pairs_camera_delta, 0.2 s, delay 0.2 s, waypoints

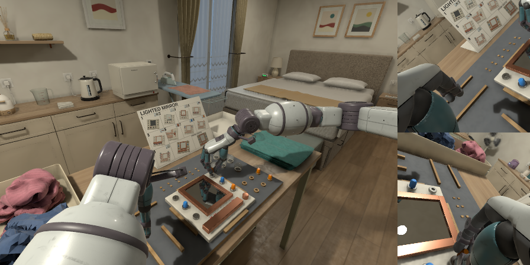R 62 156 867, -8 90 43, -100 -5 -7, 2, tips 22 47 153, 34 68 155, 9 71 155. L -156 210 541, -2 90 44, 40 41 -82, 119, tips 21 12 152, 30 -128 154, 6 -128 154. Base. Camera 599, 2 -90 -44

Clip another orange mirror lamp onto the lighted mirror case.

R: position x=+1 y=+2 z=+2 rotation rx=+0.5 ry=+0.0 rz=+0.3 grip=-2 thumb thumb_x=+2 thumb_y=+13 thumb_z=-5 index index_x=-2 index_y=-7 index_z=-3 middle middle_x=+0 middle_y=-8 middle_z=-4 | L: position x=+1 y=-1 z=+0 rotation rx=+0.3 ry=-0.1 rz=+0.1 grip=-1 thumb thumb_x=+1 thumb_y=+0 thumb_z=+0 index index_x=+0 index_y=+0 index_z=+0 | base forward=-1 left=+0 turn_left=+0.0
